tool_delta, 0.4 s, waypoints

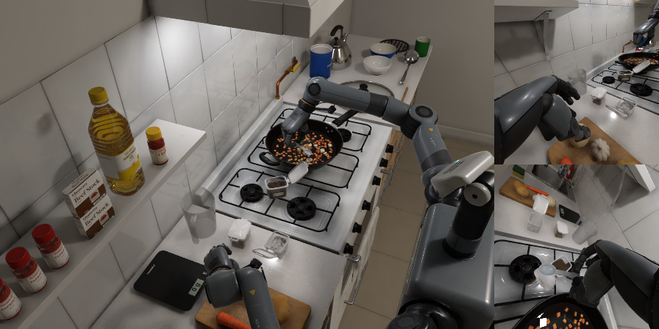R 119 945 1215, 1 100 3, -86 2 -51, 1, tips 17 33 107, 25 56 109, 6 44 68, -13 41 61. L -93 949 697, 30 86 41, 60 17 -79, 60, tips 17 -9 124, 27 -85 125, 6 -85 125, -16 -86 121. Camera 1171, -4 65 76, 100 6 0

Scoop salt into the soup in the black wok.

R578566502487496455499t501505498i500495497m500500499r500500499 L500501499500500500501t500500500i500500499m500499500r500500500
